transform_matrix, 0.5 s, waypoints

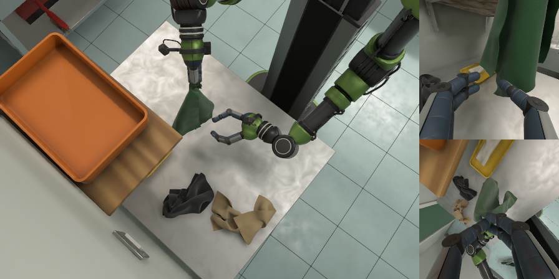R 420 -121 1210, 17 17 -97, -70 -67 -24, 0, tips 0 -8 145, 12 3 147, -12 3 146. L 427 -32 985, 60 -77 -21, -79 -62 0, 32, tips 0 25 146, 12 -24 147, -12 -24 146. Base. Camera 729 210 2141, -21 -19 -96, -66 75 0
right matrix: 0.695 -0.698 0.174 0.420 -0.719 -0.674 0.170 -0.121 -0.001 -0.244 -0.970 1.210; gripper: 0.000; thumb: 0.000 -0.008 0.145; index: 0.012 0.003 0.147; middle: -0.012 0.003 0.146
left matrix: 0.129 -0.786 0.604 0.427 -0.168 -0.618 -0.768 -0.032 0.977 -0.003 -0.212 0.985; gripper: 0.032; thumb: 0.000 0.025 0.146; index: 0.012 -0.024 0.147; middle: -0.012 -0.024 0.146
base: 0.000 0.000 0.000

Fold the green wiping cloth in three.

right matrix: 0.695 -0.698 0.174 0.420 -0.719 -0.673 0.170 -0.121 -0.002 -0.244 -0.970 1.210; thumb: 0.000 0.017 0.130; index: 0.012 -0.018 0.135; middle: -0.012 -0.015 0.135
left matrix: 0.130 -0.787 0.603 0.434 -0.170 -0.617 -0.768 -0.048 0.977 -0.003 -0.214 0.984
